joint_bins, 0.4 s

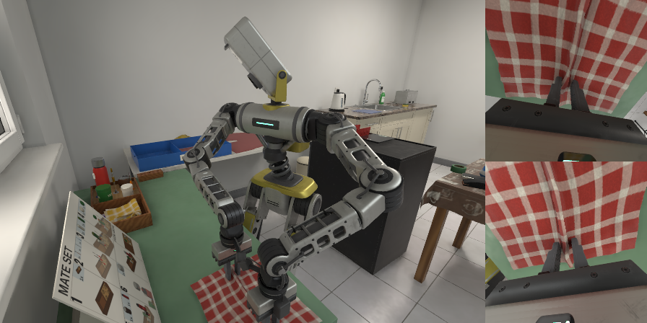R joints 64 -9 -94 59 -112 78 0, 419 101 13, 0 0 -100, 95 -32 0, 22. L joints 71 45 -99 79 80 -66 -72, 480 278 13, 0 0 -100, -95 33 0, 19. Torso joints 424. Base. Camera 833 481 592, -73 -59 -35, -63 78 -1

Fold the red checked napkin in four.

128 129 128 131 127 127 130 34 128 128 128 128 128 128 128 31 128 128 128 128
